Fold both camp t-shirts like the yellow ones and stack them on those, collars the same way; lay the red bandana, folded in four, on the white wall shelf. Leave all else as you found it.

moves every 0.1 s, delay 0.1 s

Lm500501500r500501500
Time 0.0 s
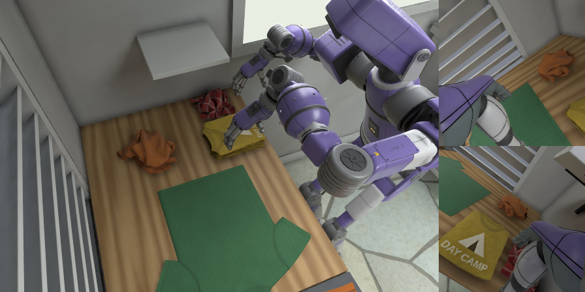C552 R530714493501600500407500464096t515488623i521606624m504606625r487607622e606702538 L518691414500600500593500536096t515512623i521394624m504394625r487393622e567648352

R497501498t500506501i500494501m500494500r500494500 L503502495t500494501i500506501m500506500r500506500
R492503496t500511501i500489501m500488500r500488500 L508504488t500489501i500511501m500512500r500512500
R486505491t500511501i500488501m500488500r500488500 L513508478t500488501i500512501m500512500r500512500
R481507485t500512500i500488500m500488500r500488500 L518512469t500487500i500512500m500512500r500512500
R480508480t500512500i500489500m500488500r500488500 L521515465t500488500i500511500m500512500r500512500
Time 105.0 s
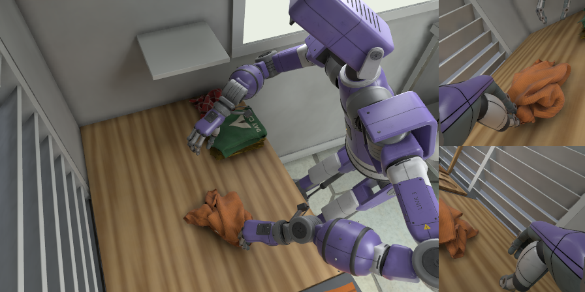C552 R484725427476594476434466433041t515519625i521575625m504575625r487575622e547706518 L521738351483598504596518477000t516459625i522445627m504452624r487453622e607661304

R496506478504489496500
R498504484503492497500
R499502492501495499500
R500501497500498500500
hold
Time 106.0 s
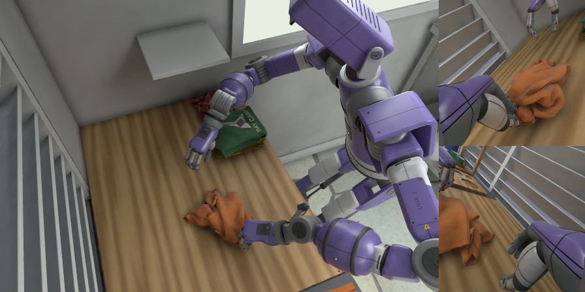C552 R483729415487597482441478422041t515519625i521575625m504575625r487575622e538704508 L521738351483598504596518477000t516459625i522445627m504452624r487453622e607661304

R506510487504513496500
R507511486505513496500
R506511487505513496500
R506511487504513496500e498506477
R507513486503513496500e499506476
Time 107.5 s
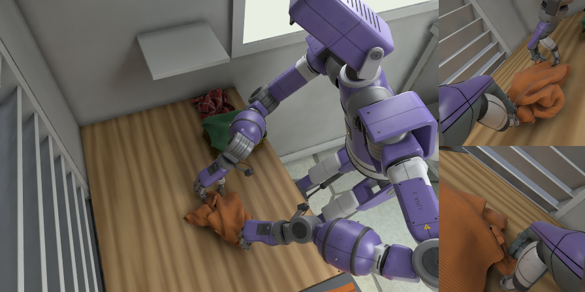C552 R492750399500600500407500464041t515519625i521575625m504575625r487575622e541715478 L521738351483598504596518477000t516459625i522445627m504452624r487453622e607661304

hold
Rt500507500i500495500m500495500r500495500
hold
Ri500495500m500495500r500495500
Rt500507499i500495500m500495500r500495500
Rt501507499i500495500m500495500r500495500
Ri500495500m500495500r500495500
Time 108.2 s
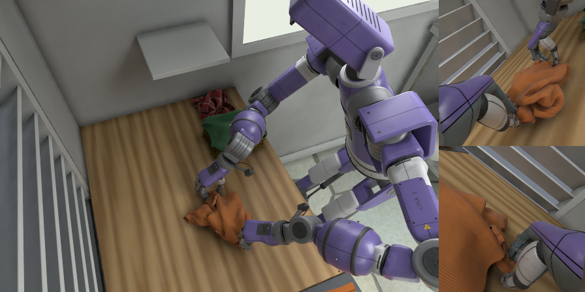C552 R492750399500600500407500464027t515525625i521567625m504567625r487567622e541715478 L521738351483598504596518477000t516459625i522445627m504452624r487453622e607661304

Rt500505500i500495500m500495500r500495500
Rt500505500i500495500m500495500r500495500
Rt500505500i500494500m500495500r500495500
Rt500507500i500494500m500494500r500495500
Rt500507500i500494500m500494500r500495500
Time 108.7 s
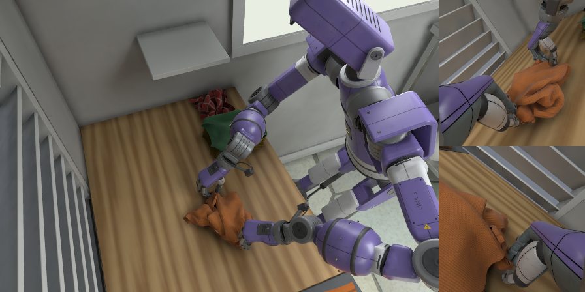C552 R492750399500600500407500464016t515528625i521560626m504559626r487560622e541715478 L521738351483598504596518477000t516459625i522445627m504452624r487453622e607661304

Rt500508500i500494500m500494500r500495500
Rt500509499i500494500m500494500r500495500
Rt500510499i500493499m500494500r500495500
Rt501510499i500493498m500494499r500495500
Rt501510499r500495500
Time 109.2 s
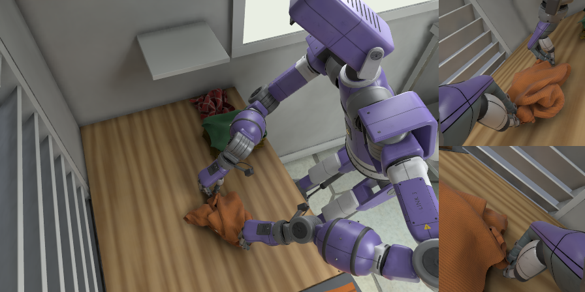C552 R492750399500600500407500464002t514534626i521552626m504551626r487552622e541715478 L521738351483598504596518477000t516459625i522445627m504452624r487453622e607661304

Rt501514496i499493498r500496500
Rt503531487i498484493m501492496
Rt506545475i497474487m501488493
Rt508548470i498470484m501486491
hold
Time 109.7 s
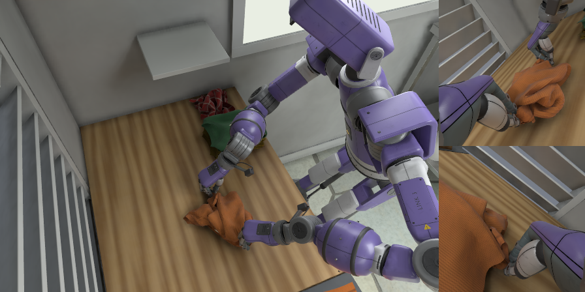C552 R492750399500600500407500464000t514539625i520552626m505547625r487547622e541715478 L521738351483598504596518477000t516459625i522445627m504452624r487453622e607661304

Rt508545472i497470484m501490494
hold
hold
Rm501492495
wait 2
Ri495469483
hold
